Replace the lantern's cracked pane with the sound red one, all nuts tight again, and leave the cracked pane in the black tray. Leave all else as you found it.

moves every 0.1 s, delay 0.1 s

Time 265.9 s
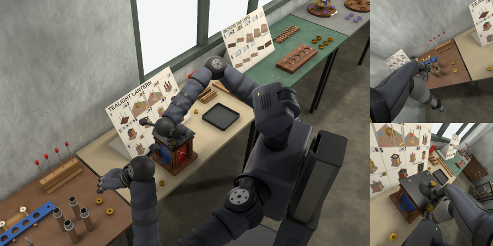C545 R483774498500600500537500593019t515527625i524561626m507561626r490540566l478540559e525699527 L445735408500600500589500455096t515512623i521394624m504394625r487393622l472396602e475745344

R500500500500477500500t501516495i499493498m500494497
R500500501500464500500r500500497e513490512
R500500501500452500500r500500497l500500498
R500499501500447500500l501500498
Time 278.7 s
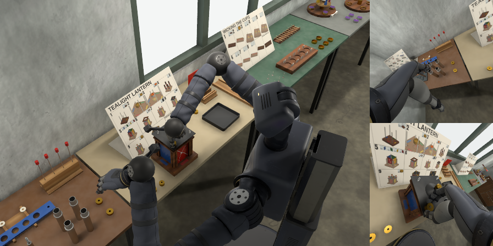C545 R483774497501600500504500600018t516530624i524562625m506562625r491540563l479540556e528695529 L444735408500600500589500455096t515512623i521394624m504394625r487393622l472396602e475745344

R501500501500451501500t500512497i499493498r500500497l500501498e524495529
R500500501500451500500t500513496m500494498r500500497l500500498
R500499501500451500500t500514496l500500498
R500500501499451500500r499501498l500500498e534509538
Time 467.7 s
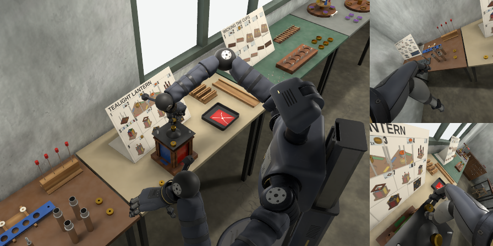C545 R483774533500600501536499593023t514526625i524565625m506563625r490543556l478541551e538703550 L472734391500600500597500474096t515512623i521394624m504394625r487393622l472396602e515745334

R501500500499446499500t499499499m500502500e531493528
R501500500499446500500t500500499m500502500r500499502l500499501
R501500500500446500500t501501500r500497504l500499503e538504533
R500500500500446500500t502501500i500501500r500498506l501498507
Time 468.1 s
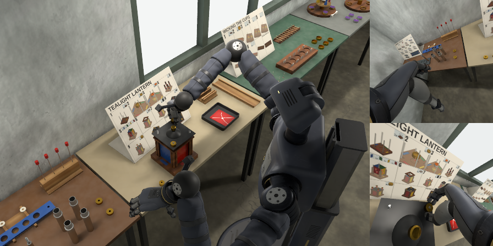C545 R483774533501600500458500591027t513524624i524567625m506566625r490543556l478541551e551700561 L472734391500600500597500474096t515512623i521394624m504394625r487393622l472396602e515745334

R500500499499447500500r500499504
R500500499499450501500r500500502l500500503e538525531
R500500501499452501500r500500502l500500502
R500500501499456500500l500500502
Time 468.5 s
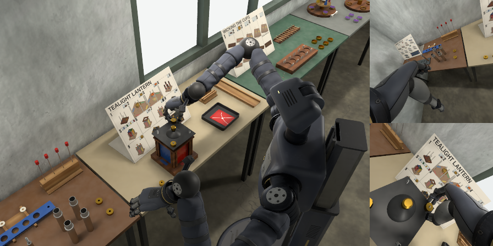C545 R483774533500600501406500534027t515525624i524568625m506567625r490540562l479539557e567707574 L472734391500600500597500474096t515512623i521394624m504394625r487393622l472396602e515745334

R500500500499460500500r500500502
R499500500499463500500r500500502
R499500500499463500500r500500502e503519506
R499499501499462500500e498528506
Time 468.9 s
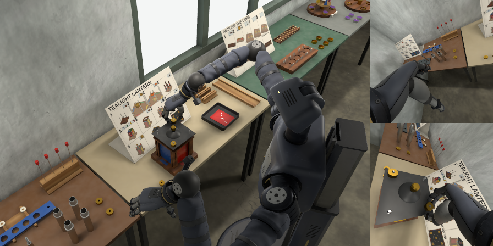C545 R483774533500600501402500480027t515525624i524568625m506567625r490540564l478539559e575714580 L472734391500600500597500474096t515512623i521394624m504394625r487393622l472396602e515745334

R500500501499461500500e489535503
R500501501499456500500e480534498
R500501500500452500500
R500500500500457500500
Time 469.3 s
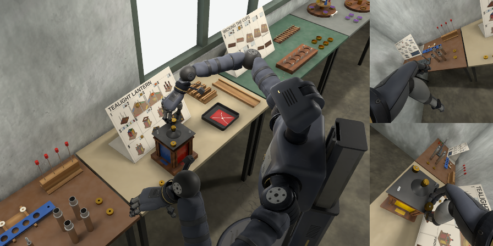C545 R483774533500600500435501424027t515525624i524568625m506567625r490540566l479539559e570727581 L472734391500600500597500474096t515512623i521394624m504394625r487393622l472396602e515745334

R500499499500467500500
R500500499500481500500
R500500500
hold
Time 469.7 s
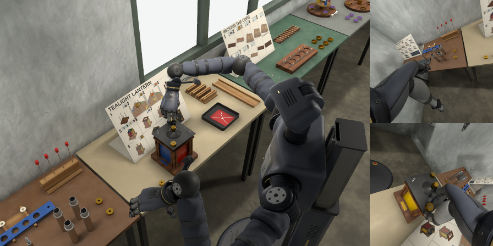C545 R483774533500600500479500402027t515525624i524568625m506567625r490540566l479539559e561731577 L472734390500600500597500474096t515512623i521394624m504394625r487393622l472396602e515745334

hold
R500500500500501500500t500503500i500497500m500497500
Rt500505500i500496500m500495500
R500500500500502500500t500505500i500496500
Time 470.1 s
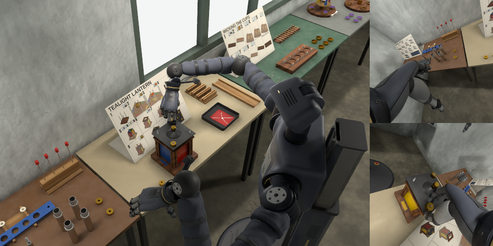C545 R483774533500600500479500402026t515526624i524567625m506567625r490540566l479539559e561731577 L472734391500600500597500474096t515512623i521394624m504394625r487393622l472396602e515745334

R500500500500503500500t500505500i500496500m500495500
R500500501500504500500t500499500i500496500m500500499
R500500501500506500500t500503499i500499500m500498499
R500500501500514500500t501508498i499497499m500496498r500500499l500500499
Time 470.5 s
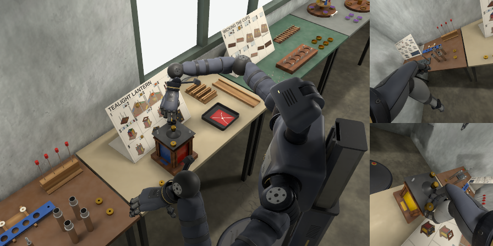C545 R483774533500600500475500403020t515529625i524564626m506564626r490540566l479539559e561731577 L472734391500600500597500474096t515512623i521394624m504394625r487393622l472396602e515745334

R500500501500523500500t501512497i499496498m500494498r500500497l501500497e518495508
R501500500500533500500t501509498
R500500500500541500500m500494498r500500497e526486509
R500500500500543501500t501510497i499494499m500493498r500500497l501500498
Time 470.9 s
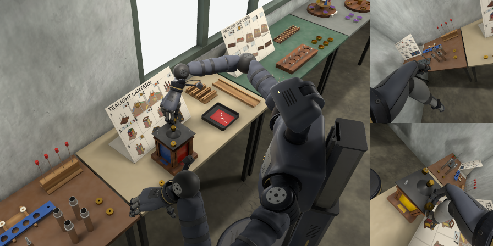C545 R483774533500600500445500416018t515531624i524564625m506564625r490540563l479539557e568729580 L472734391500600500597500474096t515512623i521394624m504394625r487393622l472396602e515745334

R500500500500542501500t501511497l500500498
R500500500500541500500t501512497r500500497l500500498
R500500500500541500500i499494498r500500497l500500498e501484498
R500500500500541500500l500501498
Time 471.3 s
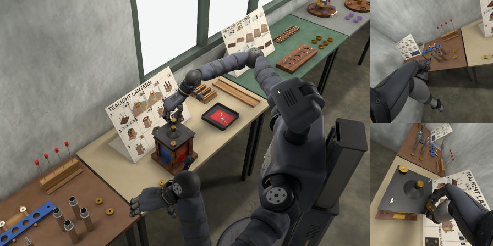C545 R483774533500600501407500464018t515531624i524563626m507563625r491540560l479539555e575723582 L472734390500600500597500474096t515512623i521394624m504394625r487393622l472396602e515745334

R500500501500543500500r500501498l500501498e485485492
R499500501500547500500
R499500501500551500500
R499500501500554500500t501513496r499501499l500501499e460487477
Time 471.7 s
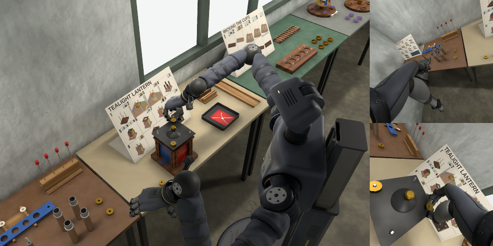C545 R483774533500600500404500527017t515530624i524563625m507562625r491541558l479540552e569717578 L472734390500600500597500474096t515512623i521394624m504394625r487393622l472396602e515745334

R499501501500555500500
R499500501500555500500e458490469
R499500501500554499500i499496499r500501499l500501499
R500501501500554499500e465484463
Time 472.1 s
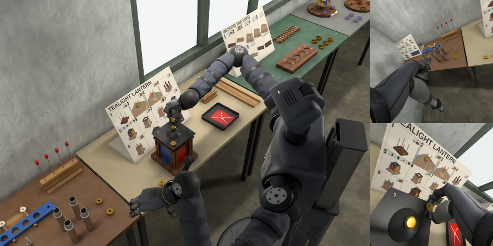C545 R483774533499600500453500588018t515529625i524562625m507562625r490542557l478541551e552713568 L472734390500600500597500474096t515512623i521394624m504394625r487393622l472396602e515745334

R500501501500555499500e470477460
R500500501500555499500e474482462
R500500502500552499500e479490468
R500500502500542500500
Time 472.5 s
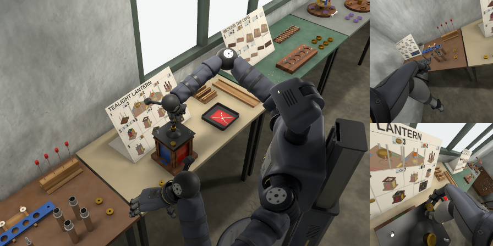C545 R483774533500600500530500595018t514529624i523562625m507562625r490542556l478542551e539706552 L472734390500600500597500474096t515512623i521394624m504394625r487393622l472396602e515745334

R500500501499529500500
R501500501499515500500
Rt504515496r500501500
hold
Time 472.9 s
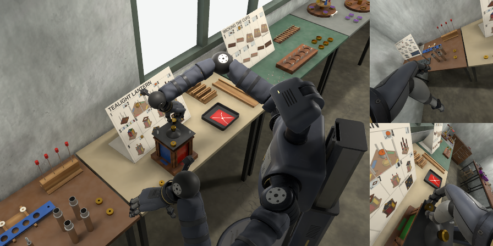C545 R483774533500600501568499573018t513529624i523561625m507562625r490542556l478542551e534706547 L472734390500600500597500474096t515512623i521394624m504394625r487393622l472396602e515745334

hold
R501500501500500500500
hold
hold
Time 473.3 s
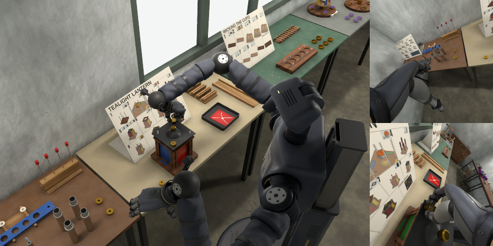C545 R483774533500600502569499572018t514529624i523561625m507562625r490543556l478542551e534706546 L472734390500600500597500474096t515512623i521394624m504394625r487393622l472396602e515745334

hold
R500500501498497500500t503511497i500498499m499496498
R500500501498493500500t501504500i500499500m500499500e503492499
R500500502498484500500t500499500i500501500m500501500e506486499
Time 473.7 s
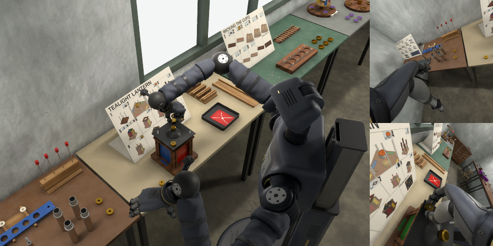C545 R483774533500600502568499573018t514529624i523561625m506562625r490543556l478542551e534706546 L472734390500600500597500474096t515512623i521394624m504394625r487393622l472396602e515745334

R500500501499473499500t500498500i500502500m501502500
R501501500499461499500t500498499i500504500m500504500
R501501500499451500500t500498499i500504500m500504500
R501500500499447500500
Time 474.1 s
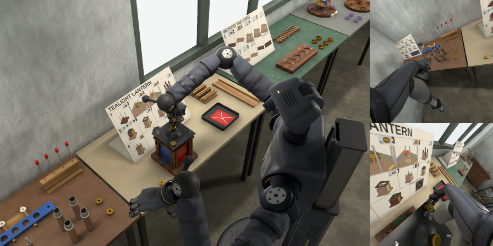C545 R483775533500600501526499596024t514526624i524564625m507565625r490543556l478542551e538701549 L472735390500600500597500474096t515512623i521394624m504394625r487393622l472396602e515745334

R501499500500447500500
R500500500500447500500e534499531
R500501500499446500500t500501500i500501500m500501500r500498503l500498503
R500500500499446500500r500497504l500499503
